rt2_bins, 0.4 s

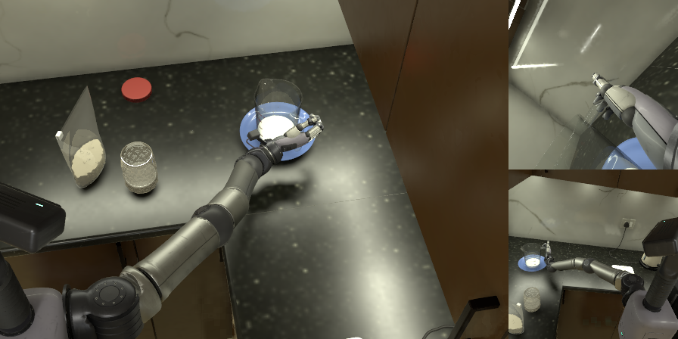R 606 -635 132, 89 -39 24, -39 -92 -2, 0, tips 54 80 67, 20 64 87, 4 65 92, -11 60 88. Camera -543 -299 1490, 59 -11 -80, -17 -99 1

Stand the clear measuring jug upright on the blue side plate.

0 120 125 128 127 128 128 255 128 128 128 128 129 129 128 131 128 128 132 129
